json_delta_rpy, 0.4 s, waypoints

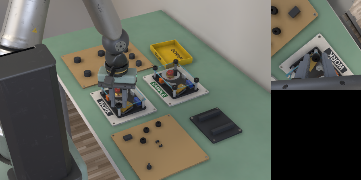R 137 -308 862, 0 0 -100, 57 82 0, 25. Base. Camera -770 95 1657, 71 -36 -60, -46 -89 -2

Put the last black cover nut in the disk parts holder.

{"arm": {"position": {"x": -0.1, "y": 0.0, "z": -0.5}, "rotation": {"roll": 0.1, "pitch": 0.0, "yaw": -54.5}}}
